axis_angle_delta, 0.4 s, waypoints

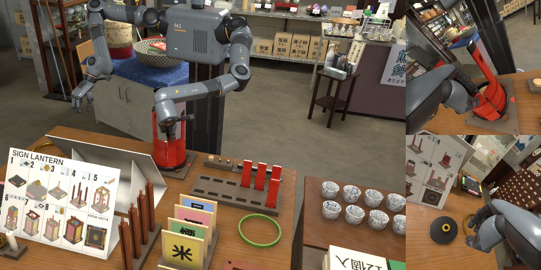R 496 -372 208, 0 0 -100, 94 -34 0, 17, tips 17 30 123, 25 64 125, 6 63 125, -13 40 67. L 520 83 191, -14 4 -99, 80 59 -9, 2, tips 17 -38 123, 24 -56 125, 6 -57 124, -14 -43 56. Base. Camera 1619 616 938, -81 -29 -51, -36 93 4

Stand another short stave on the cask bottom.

right position: 0.0 0.0 0.0; gripper: 1.7; thumb: 0.0 0.0 0.0; index: 0.0 0.1 0.0; middle: 0.0 0.0 0.0; ring: 0.0 0.0 0.0
left position: -0.8 -0.6 -0.3; rotation: -0.27 0.64 0.71 0.6; gripper: 0.0; thumb: 0.5 -2.8 -1.3; index: -0.1 1.7 -0.7; middle: 0.0 1.3 -0.7; ring: 0.0 0.0 0.0
base: 0.0 0.0 0.0
